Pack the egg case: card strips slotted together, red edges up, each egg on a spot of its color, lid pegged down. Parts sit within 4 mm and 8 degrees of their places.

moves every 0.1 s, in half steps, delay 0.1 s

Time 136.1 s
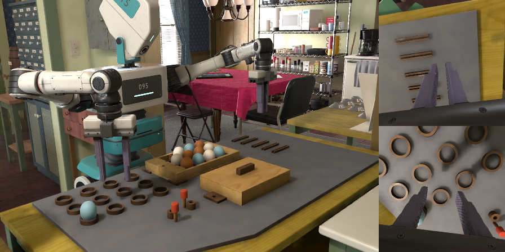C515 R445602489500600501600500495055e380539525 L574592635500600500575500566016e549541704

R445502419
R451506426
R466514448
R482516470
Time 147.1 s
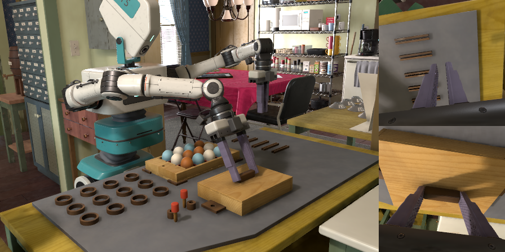C515 R537606501531588464575500566066e443544540 L574592635500600500575500566016e549541704

R495406509
R483410532
R469432558e457442495
R454464578e442442490
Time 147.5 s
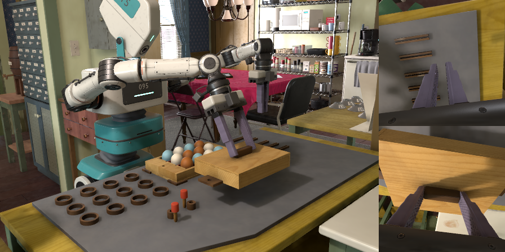C515 R535588506531588464575500566066e441536542 L574592635500600500575500566016e549541704

R446488589
R443500594
R442500596
R444500597
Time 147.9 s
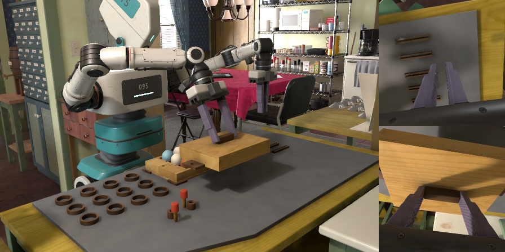C515 R523585526532588463575500566066e429525540 L574592635500600500575500566016e549541704

R444500597e469466508
R445500595e473466513
R445500595502498501500e479470514
R445504595e485474515
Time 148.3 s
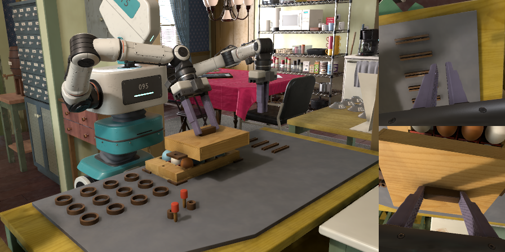C515 R511585546532587463575500566066e422517541 L574592635500600500575500566016e549541704

R449508588e492476519
R465516563
R480520534
R491516513
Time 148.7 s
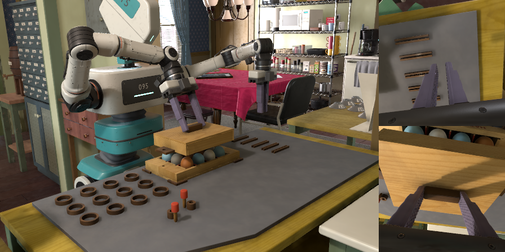C515 R502588562532588464575500566066e420512545 L574592635500600500575500566016e549541704

R498506504500500500500
hold
hold
R500510500
